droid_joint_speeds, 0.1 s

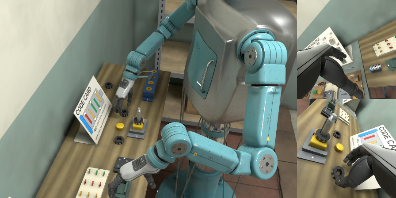R joints 13 43 -46 105 35 -43 4, 376 -177 841, 0 0 -100, 76 65 0, 50, tips 15 14 125, 21 79 126, 4 79 125. L joints 12 37 9 112 37 -84 6, 457 397 1029, 0 0 -100, -100 0 0, 96, tips 15 12 123, 21 -106 124, 4 -106 125. Torso joints 431. Base. Camera 589 965 1833, -21 -75 -63, -97 24 5

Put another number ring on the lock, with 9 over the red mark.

[-0.02, -0.10, -0.07, -0.30, -0.01, 0.22, -0.12, 0.55, -0.002, 0.063, 0.000, 0.000, -0.048, 0.000, -0.001, -0.045, 0.001, 0.00, 0.00, 0.00, 0.00, 0.00, 0.00, 0.00, 0.00, 0.000, 0.000, 0.000, 0.000, 0.000, 0.000, 0.000, 0.000, 0.000, 0.000, 0.000, 0.000, 0.00]
